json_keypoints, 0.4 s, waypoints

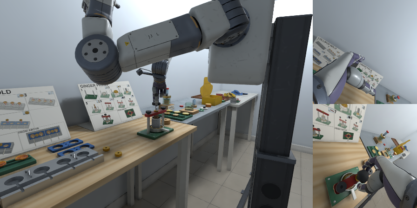R 438 -134 178, -1 0 -100, 46 -89 0, 51, tips 15 14 125, 24 80 125, 6 79 125, -10 40 66, -21 40 60. L 552 138 605, 24 -91 -34, -95 -29 9, 96, tips 15 12 123, 21 -106 124, 4 -106 125, -13 -107 122, -28 -104 102. Base. Camera 2 779 368, 42 -89 -19, -90 -43 1
{"right": {"points": [439.1, -133.7, 297.8, 421.9, -102.1, 177.9, 454.3, -165.2, 177.7], "thumb": [15.2, 13.6, 124.6], "index": [24.2, 79.6, 125.4], "middle": [6.1, 79.4, 125.3], "ring": [-9.8, 39.8, 66.3], "little": [-20.9, 39.6, 59.5]}, "left": {"points": [523.1, 246.8, 645.8, 497.1, 120.9, 610.8, 607.6, 154.5, 599.9], "thumb": [15.0, 12.0, 123.1], "index": [21.1, -105.6, 124.2], "middle": [4.0, -106.2, 125.3], "ring": [-12.6, -106.9, 121.5], "little": [-28.1, -104.4, 102.2]}, "base": [0.0, 0.0, 0.000]}

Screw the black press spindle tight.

{"right": {"points": [438.6, -134.4, 297.4, 402.8, -127.0, 177.8, 471.9, -141.1, 177.0], "thumb": [15.0, 13.6, 124.7], "index": [24.2, 80.2, 125.4], "middle": [6.1, 79.8, 125.2], "ring": [-9.8, 39.8, 66.5], "little": [-20.7, 39.5, 59.5]}, "left": {"points": [523.2, 246.5, 645.9, 497.2, 120.5, 610.8, 607.7, 154.2, 599.9]}}
